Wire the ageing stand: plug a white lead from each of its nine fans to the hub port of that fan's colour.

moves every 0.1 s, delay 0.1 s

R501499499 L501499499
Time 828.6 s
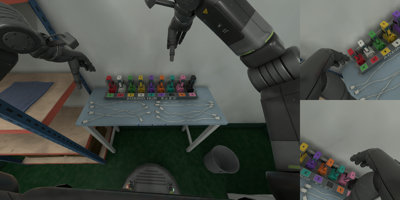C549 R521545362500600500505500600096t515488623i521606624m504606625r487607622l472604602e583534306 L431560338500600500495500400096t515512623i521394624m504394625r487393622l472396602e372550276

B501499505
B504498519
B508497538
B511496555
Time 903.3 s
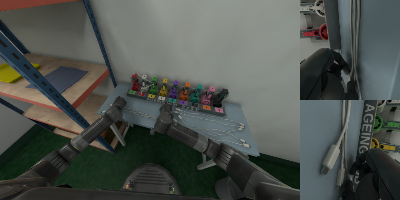C549 R534640347569564533457500590005t517533606i518562608m507545563r490542556l478541551e581613273 L439640363438564545441500419007t517468605i518438607m507456564r490458556l478459552e402613265

hold
Ri501495500 Lt501498500i500503499m500500501r500500502
Rt500501498i500497498 Lt502491496i501509495m500500498r500499498l501499498
Rt501508495i502491494m500500498r500500498l500500498 Lt503484492i503515491m500500497r500500497
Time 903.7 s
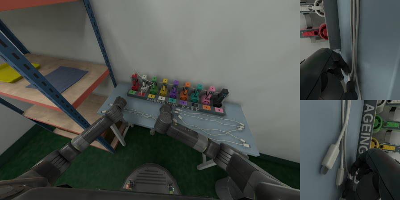C549 R534640347569564533457499590001t517536606i518559608m506543574r490540566l479539559e581613273 L439640363437564545442500419005t516467606i518439608m506456574r490460566l478461560e402613265

Rt502514491i503485490m501500497r500500497 Lt504482490i504517490m500500497
Rt502516491i503484490l501500497 Lm500500497r500500497l501500497
Rt502516491i503483490m500500497r500500497 Lm500500497r500500497
Rm500500497r500500497l501501498 Lt504482490m500500497
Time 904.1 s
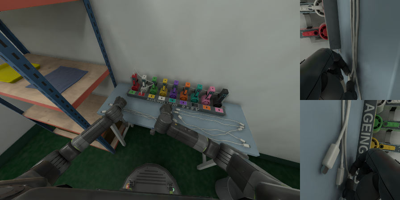C549 R534640347569564533457499590000t518536605i519559607m507544571r490540563l479539557e581613273 L439640363437564545442500419004t516467606i518440607m506456571r490460563l479460557e402613265

R501501499499500501500m500500497l500500498 L499500501499500499500m500500497r500500497l500500498
R501495500497500505500m500500497r500500497l500500498 L498495501497500495500
R502489501496501510500 L497488502494500491500m500500497r500499497l500500498
R500482501497503514500t502515491i503485490m500500497r500501497l500500498 L498478503493499487500
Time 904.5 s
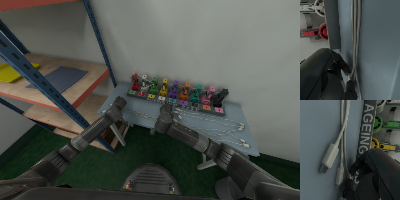C549 R534640347568566532457500590000t518536606i518558608m507544568r491540560l479540555e581613273 L439640363439566544442500419004t517466606i518440608m506456567r490460560l479460554e402613265

R498480501498505516500t501511494i502489493m500500497l500501498 L501472503492498484500t502481489m500500497r500499498l500499498
R496479500499507517500t500507496i501492495r499501497l500501498 L503470502492497482500
R496479501499508517500m500501498l500501498 L503470501492497482500
R495479501499509518500m500501498r499501499 L504470502493497482500m500499499r500499499l500499499
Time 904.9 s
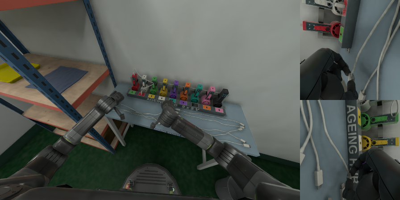C549 R533633347554580526463494593000t518536606i518558608m506544564r490541557l479540552e582613273 L439631364453581535444503417004t518467607i518441608m506456564r490459557l478459552e399609269

R494479502500509518500r500502499l500501499e494500503 L505472503493497482500
R492480501500508518500 L507476503492497481500
R491482502500508517500 L508481504492497481500r500499499
R488484502500508517500 L510487505492497481500
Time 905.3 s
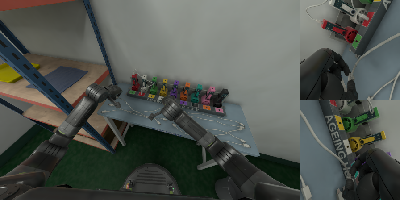C549 R530626347535591520477488596001t517536606i518558608m506545562r490543556l478542551e579614274 L442621364475594524449508415004t517467607i518441608m506455563r490458557l478458551e399606274

R486486503500508517500 L511491506493497482500
R483488503500508517500 L512497506493497482500
R481489504500509518500e486501505 L514500507493497482500
R479490504500509518500e491497508 L515502508493497482500
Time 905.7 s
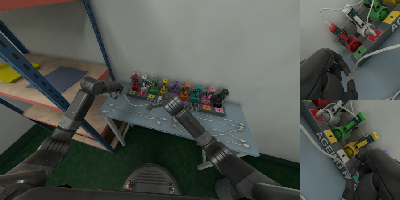C549 R523620348514597517491484598001t517536606i518558608m506545562r490543556l478542551e573615274 L447617366499599513455512411004t517467607i518441608m506455563r490458556l478458551e402606277

R479490505500508518500e494495509 L515503508493497482500
R479491505500508518500e494495508 L515503508493497482500
R478491504499508518500e494496508 L515503509492497481500
R478491504500508517500e494496507 L515503511493498482500
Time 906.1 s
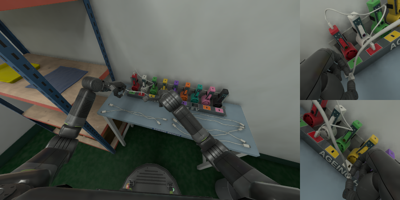C549 R513617351491598516507484599001t517536606i518558608m506545562r490543556l478542551e570614277 L454619369524597503462513408004t517467607i518441608m506455563r490458556l478458551e408608280

R478490504500508518500e494496506 L514504514494498484500
R479490504500508518500e495497506 L513505518494497485500
R480491504500508517500e495497505 L513506521494497486500
R487494502500505511500e497498503 L512506525495498487500
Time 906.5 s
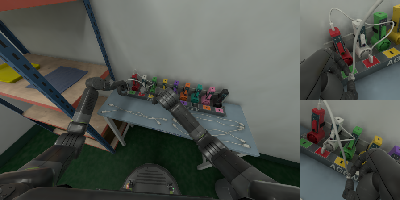C549 R503613353469594518522489597001t517536606i518558608m506545562r490543556l478542551e567613280 L460621375547588496468512406004t517467607i518441608m506455563r490458556l478458551e414608284

L510506527496498488500
L507508523497498491500
L506509516498499495500
L503506508
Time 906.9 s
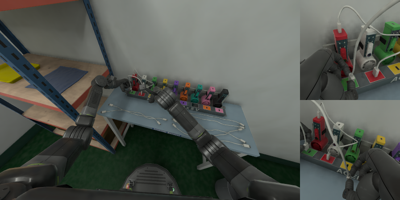C549 R499612353461590519527491596001t517536606i518558608m506545562r490543556l478542551e566612280 L464624385561579491472511404004t517467607i518441608m506455563r490458556l478458551e422605291

hold
L500499499
L501499498500499500500
hold
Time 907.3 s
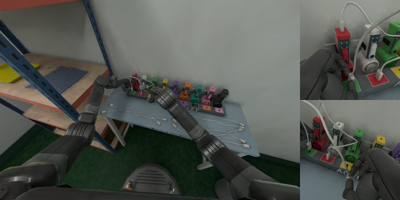C549 R499612353461590519527491596001t517536606i518558608m506545562r490543556l478542551e567612280 L465625388562578491473510404004t517467607i518441608m506455563r490458556l478458551e423604293

hold
hold
L499499500500505502500
Rt501507497 L498501501501509505500
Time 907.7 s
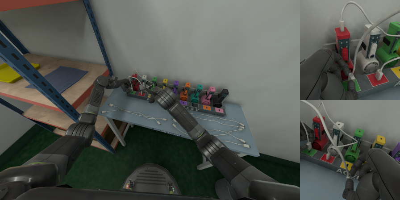C549 R499612353461590519527491596001t517536606i518558608m506545562r490543556l478542551e567612280 L465625387562578491473510404004t517467607i518441608m506455563r490458556l478458551e423604293

L498502502501508504500
L500503500
L501503499
L502503499
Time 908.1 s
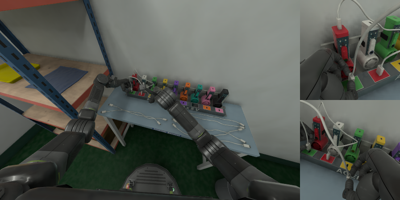C549 R499612353461590519527491596001t518536606i518558608m506545562r490543556l478542551e567612280 L464627388558580486464510407004t517467607i518441608m506455563r490458556l478458551e423600296

L501502498
L501500498
L501500497t502483489i503515491r499499500
L501501497t502485491i503513493
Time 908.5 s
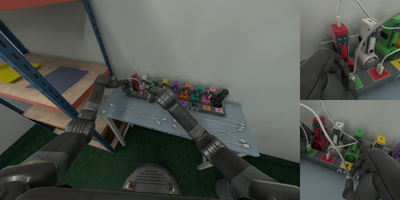C549 R499612353461590519527491596001t518536606i518558608m506545562r490543556l478542551e567612280 L464628388558580486465510407004t517467607i518441607m506455563r490458556l478458551e424601296

L500502498t502484490i503514492
L500502500t503482489i502516490
L500503501i499517489
L500505500
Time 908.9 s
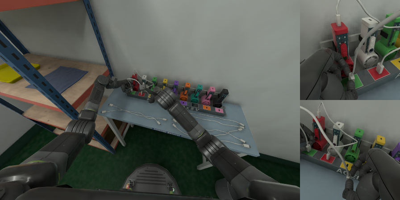C549 R499612353461590519527491596001t518536606i518558608m506545562r490543556l478542551e566612280 L464628388558580486464510407004t518466606i518440608m506455563r490457556l478458551e423601296

hold
hold
hold
hold
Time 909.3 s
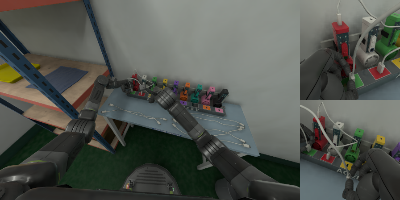C549 R499612354461590519527491596001t518536606i518558608m506545562r490543556l478542551e567612281 L464629388558580486465510407004t518466606i520441608m506455563r490457556l478458551e424601296

hold
L500501499t501488494i501511494
L500498499500500501500t500498499i500502499
L502494499500497504500t500501500i500499500
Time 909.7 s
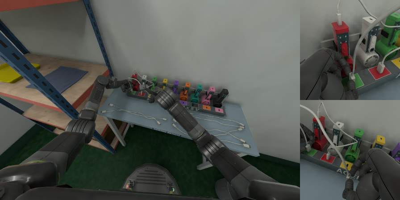C549 R499612354461590519527491596001t518536606i518558608m506545562r490543556l478542551e566612281 L464629388558580486465510407004t518466606i520441608m506455563r490457556l478458551e424601296

L504489498500495508500t500502500i500498500
L505486497500493511500t500503501i500497500
L505485498499493511500t500503501i500497500
L504491499499496507500t500502500i500497500
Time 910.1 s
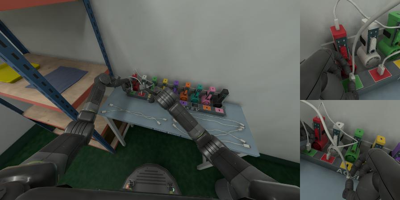C549 R499612353461590519527491596001t518536606i518558608m506545562r490543556l478542551e567612280 L464626387550586490471506405007t518469607i520439607m506455563r490457556l478458551e422602294

L502495500500499503500i500497500
Lt500500499
Lt499496500i498501501m500501511r501503510l501503509
Lt499495500i498503501
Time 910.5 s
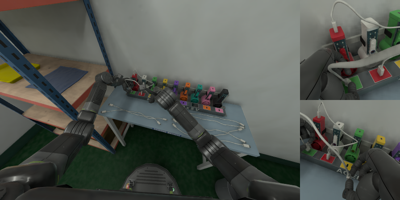C549 R499612353461590519527491596001t518536606i518558608m506545562r490543556l478542551e567612280 L465625387546588490473504404009t518470607i520439607m506455563r490457556l478458551e422602294

Lt500495500l501502507
Lt500496500i500503500
Lt500501499i500501499
Lt501498498i501504498m500500499r500500499l500499499
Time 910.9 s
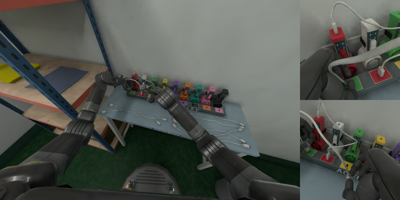C549 R499612353461590519527491596001t518536606i518558608m506545562r490543556l478542551e566612280 L465625387546588490472504404001t517465607i518442608m506457573r491460566l479461560e422601294

Lt500501500i500501500m500500501r499500500l500499500
Rt500506497i502491494 Lt500500499i500501500
Lt500496498i501505498m500500499r500499498l500500499
L501501500t500499500i500501500m500500501r500500501l500501500
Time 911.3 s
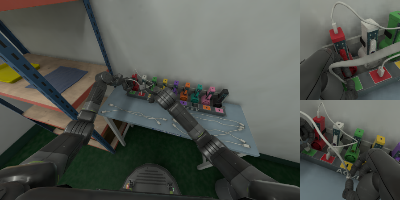C549 R499612353461590519527491596001t518536606i518558608m506545562r490543556l478542551e567612280 L465624387546588490472504404000t518465606i519443607m506457574r490460566l479460559e422601294

L501503501t500496499i500503498m500500499r500500499l500500499
L501506500t500501502i499496502m500500501r500500501l500500501
L501508500
L501509499r500500501
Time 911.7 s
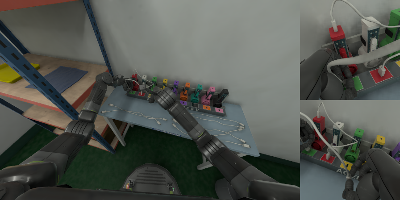C549 R499612353461590519527491596001t518535606i518558608m506545562r490543556l478542551e567612280 L465626388546588490472504404000t518462605i519444607m506457574r490460565l478461559e422601295

L501506499
L501505499
Lm500500502
hold
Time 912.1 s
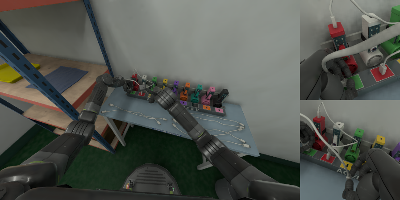C549 R499612354461590519527491596001t518535606i518558608m506545562r490543556l478542551e567612281 L465628388546588491473505404000t518463606i519443608m506457573r490460566l478461560e423602295

Lt499503501i500496500
L502498498t499507501i499493500m500500503
L502492498500500501500t498505501i499494500
L499489499505499503500t498508501i498491500m499499503
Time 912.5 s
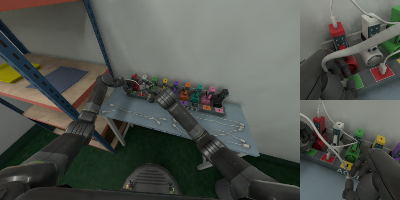C549 R499612354461590519527491596001t518535606i518558608m506545562r490543556l478542551e567612281 L464628388546588491473504404003t518466606i518441607m506457574r490460566l478461560e423602295

L497488500510499505500t499506500
L495490500513499507500t500502500i499492501m500500499
L494491500513499508500t501498499
L493493499513498508500i500500501
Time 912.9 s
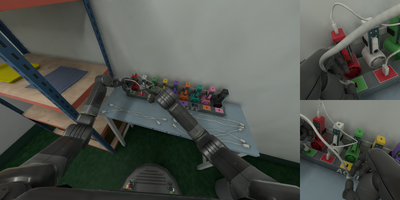C549 R499612353461590519527491596001t518535606i518558608m506545562r490543556l478542551e567612280 L462625388539592503474515405013t517472607i517433608m506456575r490460566l478461560e421604291

L494493499513499507500i501504500
L496495499509499504500
Li500504499
hold
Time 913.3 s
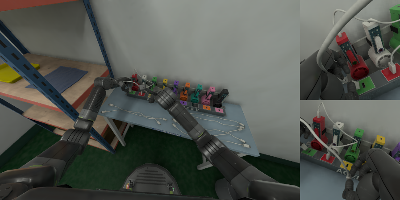C549 R499612353461590519527491596001t518535606i518558608m506545562r490543556l478542551e567612280 L460623389532593517474526407009t518469606i518436608m506457574r490460566l478461560e418607287

Li500501500
hold
L500500499498503498500t500503500i500498500
L498501499496507493500
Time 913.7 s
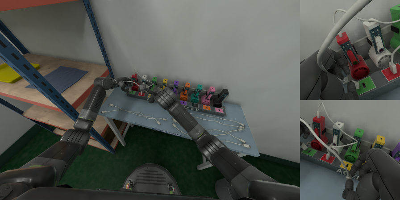C549 R499612353461590519527491596001t518535606i518558608m506545562r490543556l478542551e567612280 L460623389532593517474526407008t517469606i518437608m506457574r490460566l478461560e418607287

L496502499494510489500
L496503499494511488500
L498504499494511488500
L500505499494511488500
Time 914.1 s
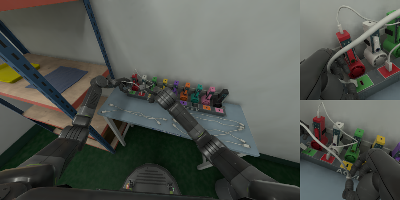C549 R499612353461590519527491596001t518535606i518558608m506545562r490543556l478542551e567612280 L459624388547588504465523409011t517472606i518435608m506457574r490460566l478461560e417604289

L502507499494510489500
L503508500495510490500
L503506500497507493500
L503503500498504496500
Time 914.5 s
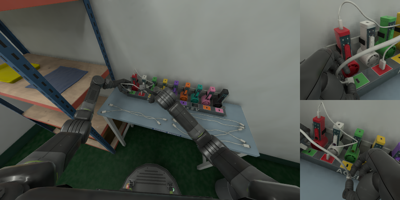C549 R499612353461590519527491596001t518535606i518558608m506545562r490543556l478542551e567612280 L460627388559580490455523413012t517472606i518435608m506457574r490460566l478461560e420600295

hold
hold
hold
hold
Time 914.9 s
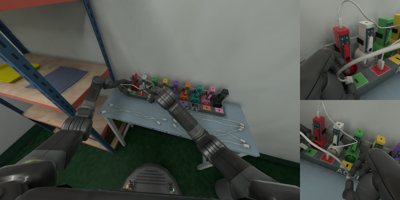C549 R499612353461590519527491596001t518535606i518558608m506545562r490543556l478542551e567612280 L460628388561578488454523414012t517472606i518435608m506457574r490460566l478461560e421598297

L498500499504499500500t500498500i500502500
L497502499508498499500i500502499
L497502499t500492498i501508497m500500497r500500498l501500498
Lt500496500i500504500m500499500r500500501l501500500
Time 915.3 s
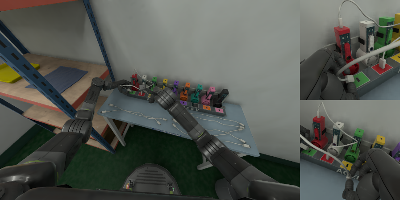C549 R499612353461590519527491596001t518535606i518558608m506545562r490543556l478542551e567612280 L459629388562579494456528415009t518470606i518436607m506457574r490460566l478461560e421600295

L501497500501500500500t500499501i500499501m500500501r500500501
Lt501496498i501505498m499500500r500500499l500500499
Lt501488494i502513493m500500497r500500497l500500497
Lt502483491i503517490m500500497
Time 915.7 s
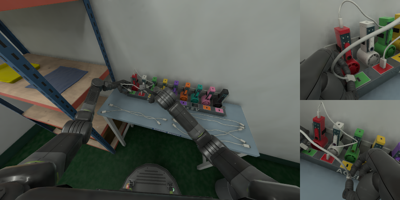C549 R499612353461590519527491596001t518535606i518558608m506545562r490543556l478542551e567612280 L459629389562579495456529415004t518467605i518439607m506457573r490460565l479461559e421600295

Lm500500497r500500497l501500497
Lt502483491i504517490m500500497r500500497
Li501517490m500500497l501499498
Lm500500497r500500497l500500498
